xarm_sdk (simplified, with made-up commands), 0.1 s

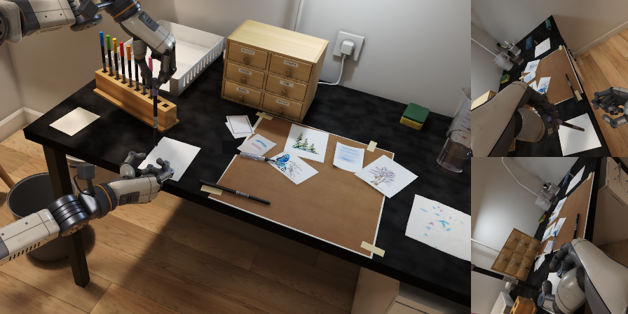R 381 265 92, -26 97 3, 95 26 -17, 11, tips 18 28 107, 18 65 108, 7 43 74, -10 40 66, -21 39 59. L 353 325 244, 0 0 -100, -98 -21 0, 1, tips 15 -37 125, 24 -54 125, 6 -53 125, -10 -43 56, -22 -42 51. Camera 757 -354 712, -22 73 -64, 92 37 11
right.set_servo_cartesian([380.5, 265.1, 91.8, -79.0, -80.3, 4.2])
right.set_gripper_position(94)
right.move_thumb(17.6, 28.4, 106.6)
right.move_index(17.5, 64.9, 107.5)
right.move_middle(6.6, 43.2, 74.2)
right.move_ring(-9.7, 40.3, 65.7)
right.move_little(-21.3, 39.2, 59.2)
left.set_servo_cartesian([352.8, 324.8, 243.7, -180.0, 0.2, -77.7])
left.set_gripper_position(9)
left.move_thumb(15.3, -37.4, 124.9)
left.move_index(23.7, -54.1, 125.1)
left.move_middle(6.2, -52.8, 125.4)
left.move_ring(-10.0, -43.1, 55.8)
left.move_little(-22.1, -41.8, 50.8)

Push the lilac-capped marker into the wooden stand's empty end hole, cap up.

right.set_servo_cartesian([385.2, 256.3, 95.3, -89.4, -72.1, 15.8])
right.set_gripper_position(97)
right.move_thumb(17.7, 28.3, 106.6)
right.move_index(17.4, 64.8, 107.4)
right.move_middle(6.6, 43.2, 74.4)
right.move_ring(-9.8, 40.4, 65.5)
right.move_little(-20.9, 39.0, 59.3)
left.set_servo_cartesian([337.6, 344.8, 257.7, -180.0, 0.2, -69.2])
left.set_gripper_position(5)
left.move_thumb(13.4, -46.4, 121.9)
left.move_index(23.1, -51.8, 124.2)
left.move_middle(5.7, -45.8, 121.9)
left.move_ring(-10.1, -43.3, 55.8)
left.move_little(-21.6, -41.9, 51.4)
